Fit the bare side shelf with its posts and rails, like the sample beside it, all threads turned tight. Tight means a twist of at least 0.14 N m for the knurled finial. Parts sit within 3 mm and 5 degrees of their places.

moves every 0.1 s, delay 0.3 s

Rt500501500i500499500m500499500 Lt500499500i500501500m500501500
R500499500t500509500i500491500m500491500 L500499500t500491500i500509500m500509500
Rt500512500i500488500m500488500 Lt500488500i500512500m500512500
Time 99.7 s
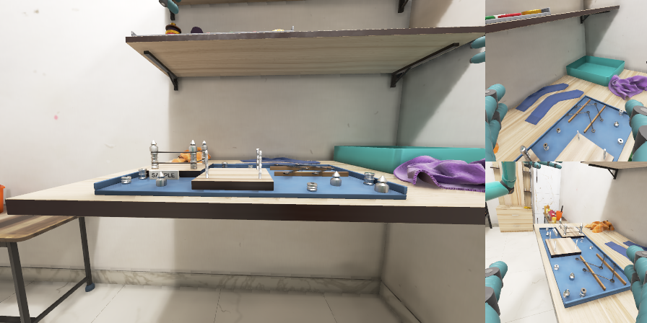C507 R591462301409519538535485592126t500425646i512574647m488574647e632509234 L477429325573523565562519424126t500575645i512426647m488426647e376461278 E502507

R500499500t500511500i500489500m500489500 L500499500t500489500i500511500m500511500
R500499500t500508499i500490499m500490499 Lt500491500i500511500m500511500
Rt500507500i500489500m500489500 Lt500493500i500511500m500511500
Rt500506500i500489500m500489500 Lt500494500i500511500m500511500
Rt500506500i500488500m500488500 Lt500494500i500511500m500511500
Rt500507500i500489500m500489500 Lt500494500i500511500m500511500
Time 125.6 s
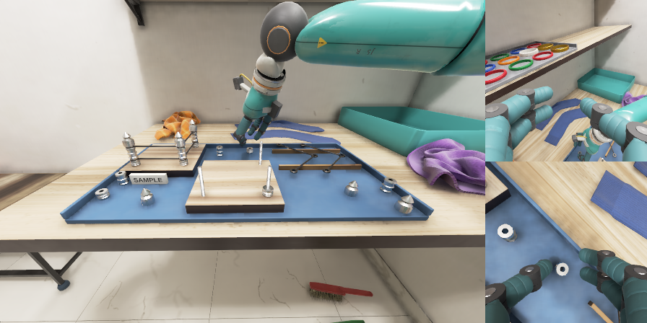C527 R503537355480586546566477571029t500476645i512522646m488523646e581490294 L470425322569522568566519427029t500524645i512477647m488477647e374459266 E499528

R500505500
hold
R501502500t500500501
hold
Rt500502501i500496500m500496500
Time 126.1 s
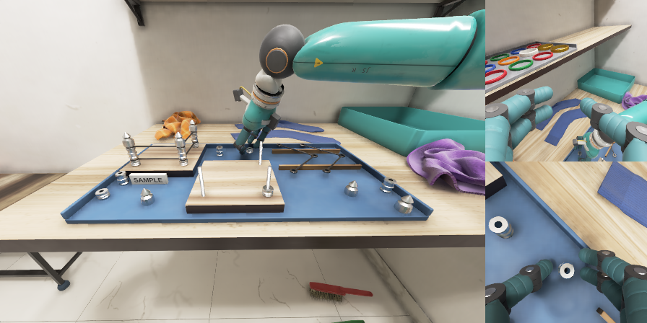C527 R503542355480586546566477571028t500477645i512522646m488523646e581492293 L470425322569522569566519427029t500524645i512477647m488477647e374459266 E499528

Rt500504500m500495500
Rt500505500i500496500
Rt500505500i500495500m500495500
Rt500505500m500495500
Rt500505500i500495500m500495500
Rt500505500i500495500m500495500
Rt500501500i500495500m500499500
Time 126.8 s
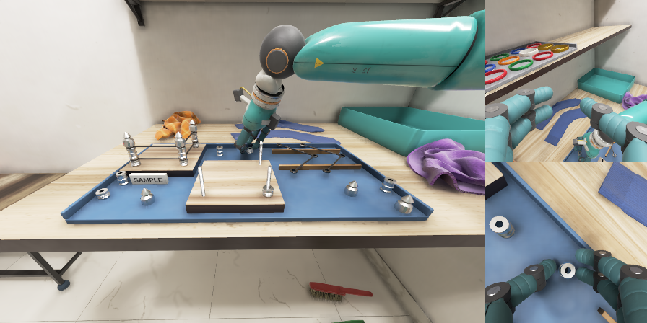C527 R503542354479586546566478571020t500481645i512518646m488518646e581492293 L470425322569522568566519427029t500524645i512477647m488477647e374459266 E499528

Rt500499500i500495500
Ri500495500m500500499
Ri500495500
Ri500495500
Rt500503499i500499499m500498499
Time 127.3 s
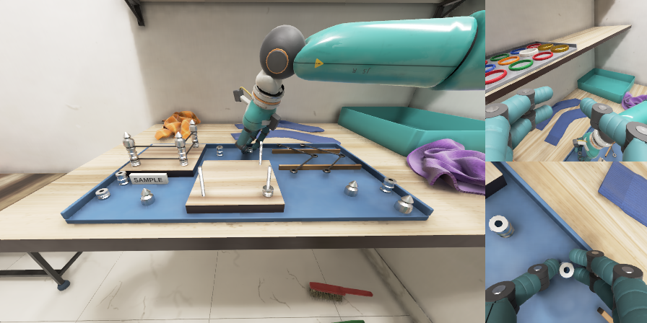C527 R503542354480586546566478571012t500484646i512511647m488515647e581492293 L470425322569522568566519427029t500524645i512477647m488477647e374459266 E499528

Rt500506498i500498498m500495499
Rt500509497i500497498m500493498
Ri500497498m500493498
R500499500t500504499i500499500m500494499
R500495500t500501500i500502501m500496499e499501499
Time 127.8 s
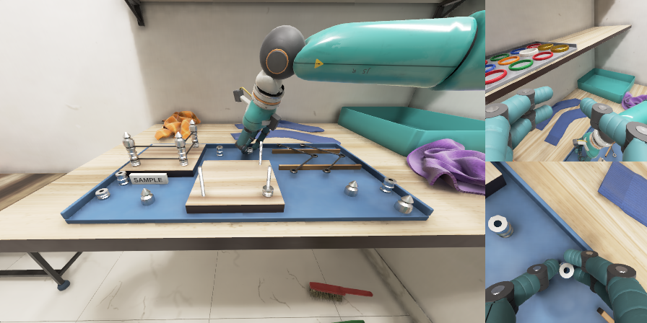C527 R503542354480586546566478571009t500484645i512506646m488515646e581492293 L470425322569522568566519427029t500524645i512477647m488477647e374459266 E499528

R500488500
R499481500m500495498
R499477500t500503499i500500501
R500484500
hold
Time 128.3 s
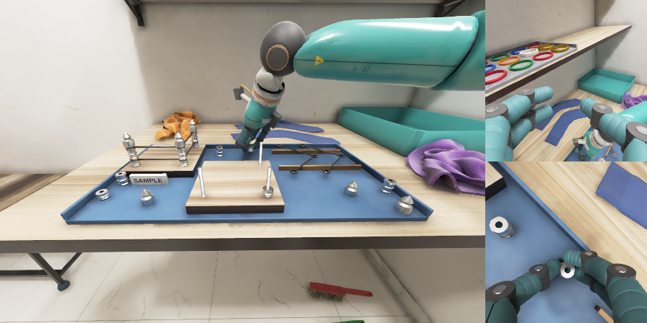C527 R503540354480586546566477571008t500485645i512505645m488515647e581492293 L470425322569522569566519427029t500524645i512477647m488477647e374459266 E499528

hold
hold
R500494500
R500487500
R500480498
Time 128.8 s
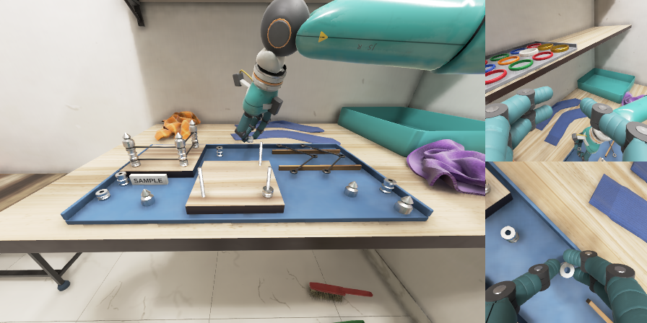C527 R503534354480586546566477571008t500485645i512505646m488515647e581489294 L470425322569522568566519427029t500524645i512477647m488477647e374459266 E499528

R501476494
R502473484
R504473473
R506478463
R508486458i500499499m500495499
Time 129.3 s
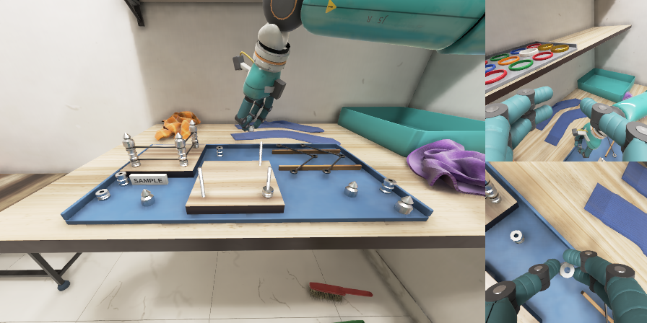C527 R504524352480586546566477571008t500485645i512505646m488515647e582485295 L470425322569522568566519427029t500524645i512477647m488477647e374459266 E499528

R507494461t500505498m500494498
R506501468i500498499m500493498
R504507481t500506498i500498499
R501511492t500505498i500499499
R500510498t500503499i500501500m500495498
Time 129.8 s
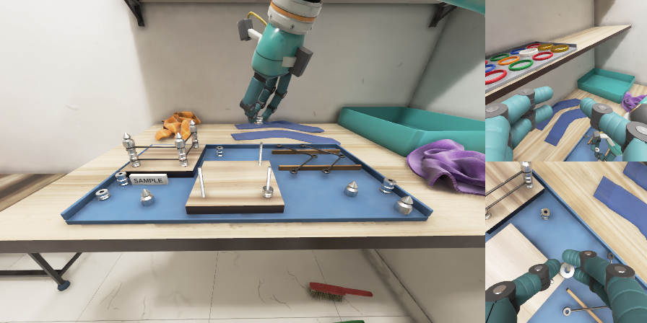C527 R507516331480586547566477571007t500486645i512504645m488515647e591482292 L470425322569522568566519427029t500524645i512477647m488477647e374459266 E499528

R499508499t500502499
Ri500502501
R500501500
hold
hold
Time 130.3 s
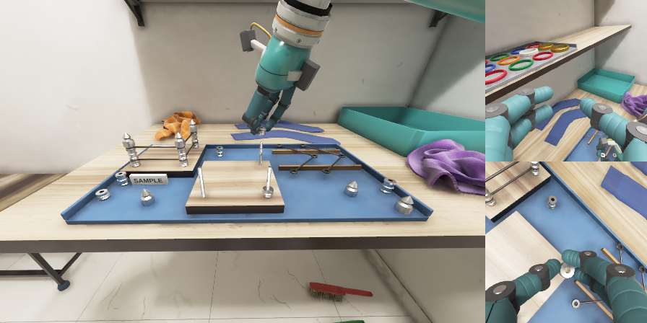C527 R508521329480587546566477571007t500485645i512504645m488515647e592484291 L470425322569522568566519427029t500524645i512477647m488477647e374459266 E499528

R501503500
R502506500
R501507500
R500506500
R500505500
R500505500
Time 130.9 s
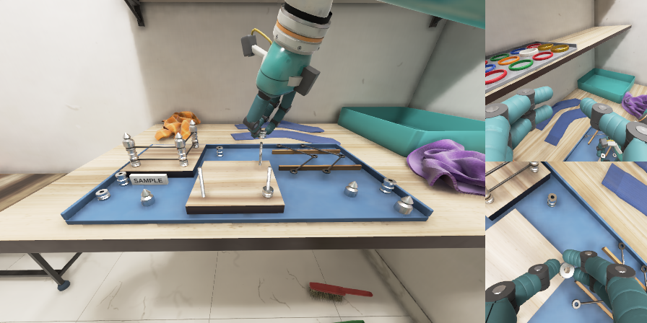C527 R508522329480586546566477571007t500485645i512505645m488514647e592485291 L470425322569522568566519427029t500524645i512477647m488477647e374459266 E499528

R500506500
R500506500
hold
hold
hold
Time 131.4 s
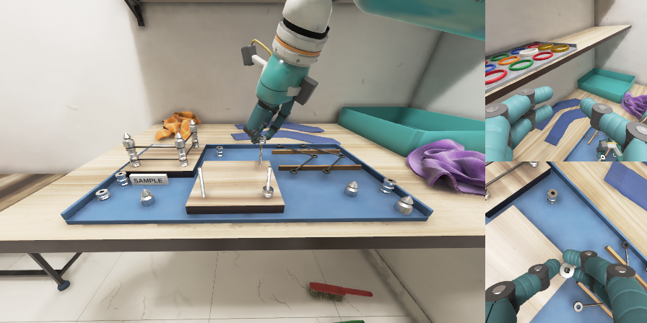C527 R508525329480587546566477571007t500485645i512505645m488514647e593487290 L470425322569522568566519427029t500524645i512477647m488477647e374459266 E499528

R500507500
R500514500
R500518500
R500517500
R500516500
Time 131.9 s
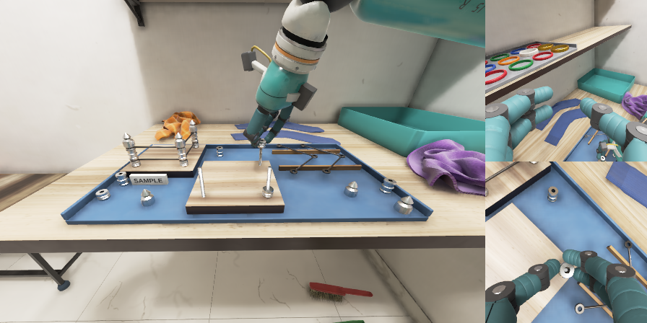C527 R508528329480587546566477571007t500485645i512505645m488514647e593488290 L470425322569522568566519427029t500524645i512477647m488477647e374459266 E499528

R500514500
R500511500
R500508500
hold
hold
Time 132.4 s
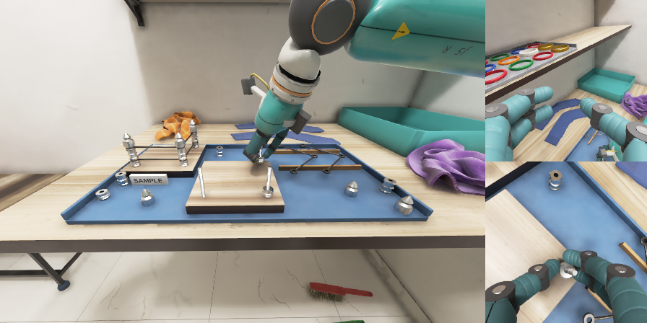C527 R508537329480587546566478571007t500485645i512505645m488514647e593492288 L470425322569522568566519427029t500524645i512477647m488477647e374459266 E499528

hold
Rt500502499m500498499 L489510495499502503500i500502499m500502499
R501499500t500501500m500499500 L477521489497504507500t500494498i500506498m500506498
Rt500499500i500502500m500502500 L468529484496505509500t500497500i500504500m500504500
R500499500t500497500i500503500m500503500 L464533482496506511500t500495499i500504499m500504499e482519466
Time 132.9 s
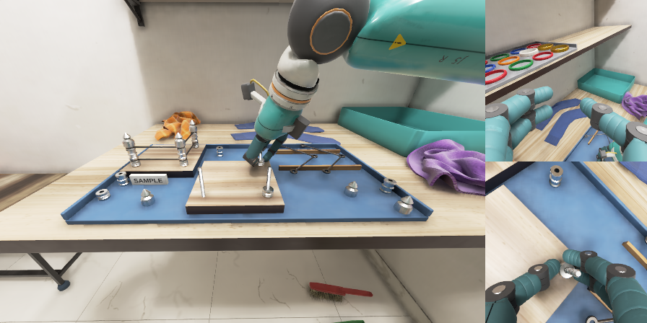C527 R508538329480587546566478571007t500485645i512505645m488514647e593493288 L470426322570523568565519427029t500524645i512477647m488477647e374459266 E499528

Rt500496500i500505500m500504500 L464536483496507512500t500488496i500509497m500509497
R500499500t500492500i500513501m500508500 L465538484495507512500t500499500i500501500m500501500
R500492501i500515501m500505500 L468540485495507512500t500495499i500505499m500505499
R500487500t500496500 L473545487495507512500t500506503i500495502m500495502
R500480500 L479549491495507512500
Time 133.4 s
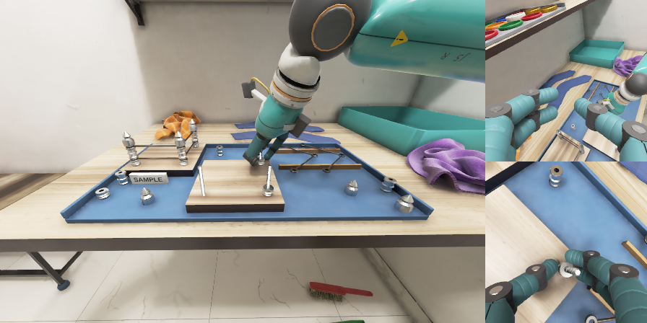C527 R508537329480587546566478571014t500482645i512508645m488518647e593493288 L452443313570541558553525419012t500515643i512485645m488485645e364468249 E499528

R500473500i500503500 L485552494495506513500
R501463500499503501500 L491554496495506513500
R503457500498507502500i500501500 L496554498495506512500
R511453501498512504500 L499555500495507512500
R521454501498517505500 L500555501495507512500
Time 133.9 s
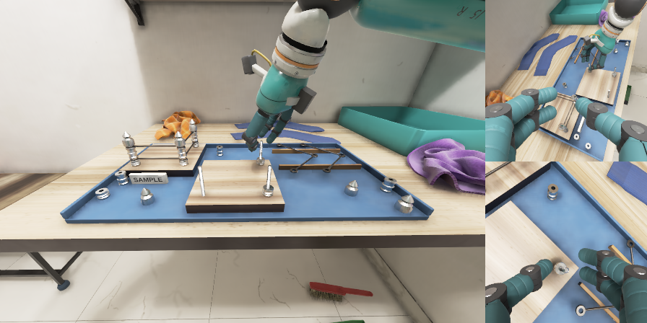C527 R508526329480587546567478571029t500476645i512522646m488522647e593488290 L440470307565561546536528411020t500519645i512482646m488482646e363483241 E499528

R535463502497518505500 L501555501495506512500
R545475503497518505500 L501554500496506511500
R551487503497517504500e534495479 L501551500496506511500
R553495503498515504500 L500547501496505510500
R554499504498514504500 L500539501497504508500
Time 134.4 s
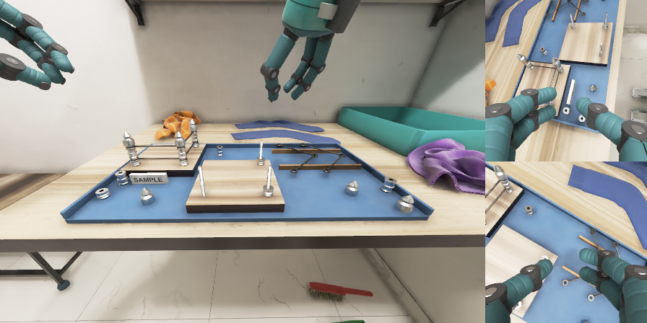C527 R520504330486587547585486551029t500476645i512522646m488522647e597477291 L439501307555577532518526405021t500519645i512482646m488482646e364489238 E499528

R554501503498514503500 L501530500498503506500
R554500503498514503500 L500520500
R553500503498513504500 L500513500
R547500503498512503500 L500506500
R537500502498510502500
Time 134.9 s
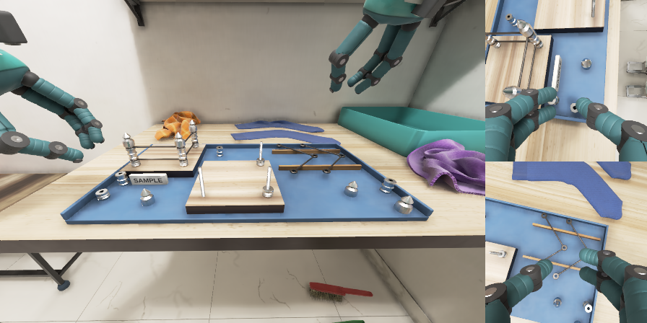C527 R550502331492588547597495525029t500476645i512522646m488522647e617474276 L439523307545586523507523403021t500519645i512482646m488482646e366493239 E499528

R521500502
R507500501500502500500
hold
hold
L500513499
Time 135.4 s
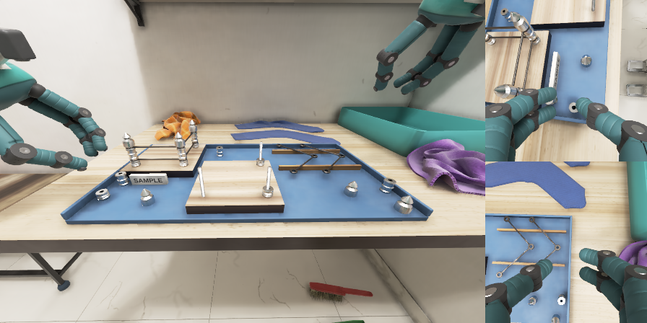C527 R569502332496589545600500509029t500476645i512522646m488522647e628469262 L439525307545586523507523403021t500519645i512482646m488482646e366495239 E499528

L499526499
L499530499
L499526500
L500520499
L500513500500500501500
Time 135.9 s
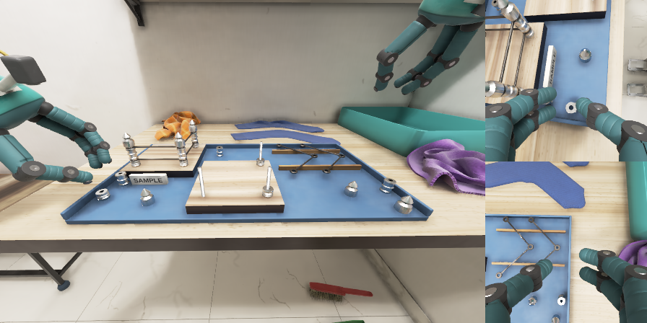C527 R569502332496589545600500509029t500476645i512522646m488522647e628469262 L439532307545586523507523403021t500519645i512482646m488482646e366497237 E499528

L500510500
L500508500
L500506500
L500502500
hold
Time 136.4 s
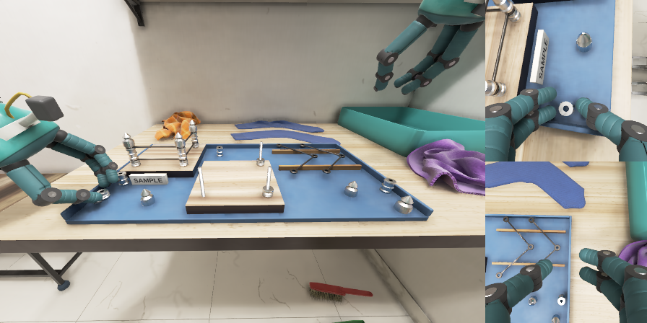C527 R569502332496589545600500509029t500476645i512522646m488522647e628469262 L439541307544587523506523403021t500519645i512482646m488482646e368501235 E499528

hold
Lt500496500i500504500m500504500
hold
Lt500495500i500504500m500504500
Lt500495500i500504500m500504500
Lt500496500i500504500m500504500
Lt500501500i500504500m500499500
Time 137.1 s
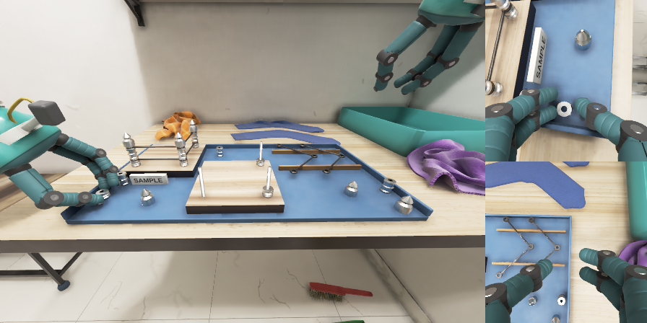C527 R569502332496589545600500509029t500476645i512522646m488522647e628469262 L439542307544587523507522403016t500517645i512484646m488484646e368502234 E499528

Lt500501500i500504500m500499500
Li500504501
Li500504500
Li500505500
Lt500498499i500502499m500502499
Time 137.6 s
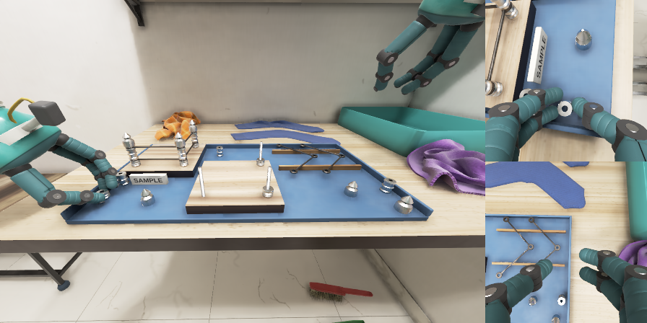C527 R569502332496589545600500509029t500476645i512522646m488522647e628469262 L439542307544587523507523403011t500515646i512489646m488484647e368502234 E499528

Lt500494498i500503498m500505498
L500497500t500495499i500501499m500504499
L500492500t500496499m500504499e500500501
L500484500
L500478500i500501500m500505499
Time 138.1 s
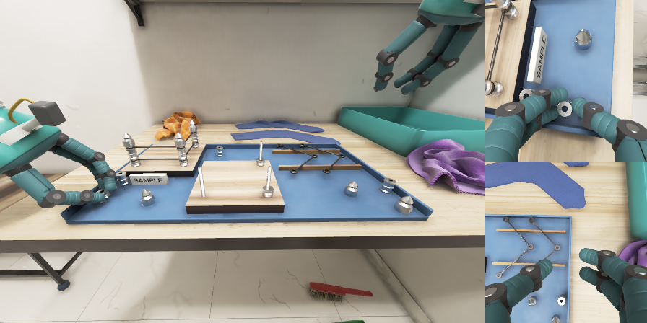C527 R569502332496589545600500509029t500476645i512522646m488522647e628469262 L439542307544587523507523403008t500514645i512494646m488485646e368502234 E499528

L500480500
L500490500t500497499
Lt500496499m500506498
Li500501500
hold
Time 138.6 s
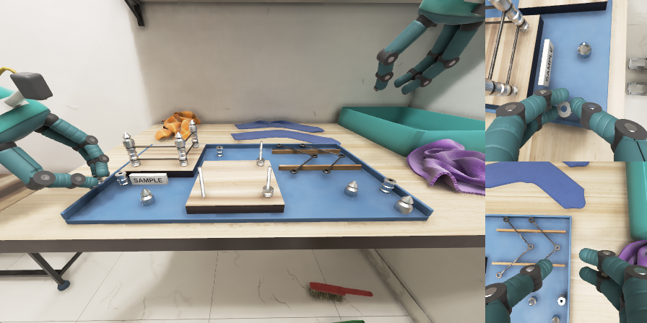C527 R569502332496589545600500509029t500476645i512522646m488522647e628469262 L439534307544587523507523403006t500513645i512495645m488485647e367499236 E499528

Rt500497501i500503501m500503501 Lt500495498m500507498
Rt500485505i500515504m500515504
Rt500468505i500531504m500529504 Li500501499
Rt500456500i500544500m500543500
Rt500463496m500539496
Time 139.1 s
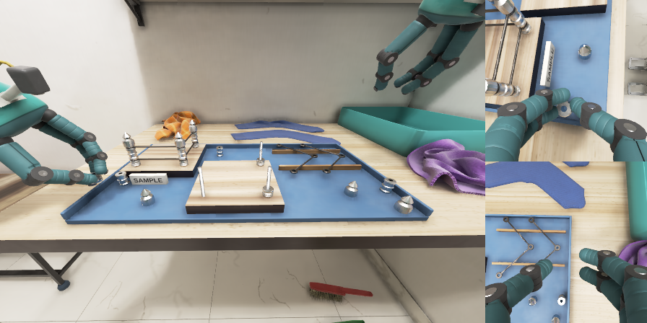C527 R569502332496589545600500509030t500476646i512523647m488522647e628469262 L439533307544587523507523403005t500513645i512496645m488485647e367499236 E499528

Ri500525495
Rt500489497
Ri500506498
Rt500498499
Rt500509500i500492500m500492500 L500496500
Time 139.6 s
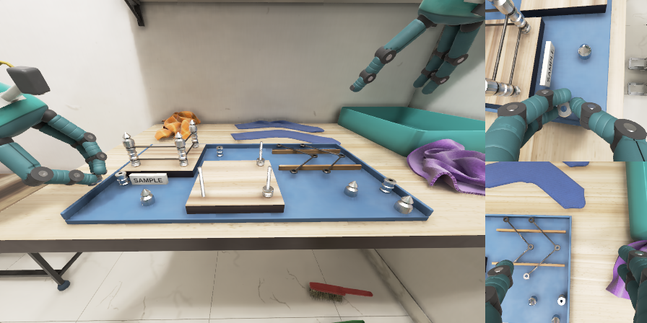C527 R569502332496589545600500509123t500429647i512568648m488570648e628469262 L439533307544587523507523403004t500512645i512497644m488485647e367499236 E499528

Rt500512499i500488500m500488500 L501490500500499500500
Rt500511499i500488500m500489500 L502483502500496500500
Rt500509499i500489499m500490499 L505477504500492500500m500508497
Rt500507500i500489500m500489500 L513473509500488500500t500495498
Rt500506500i500489500m500489500 L524472516500485500500i500501500
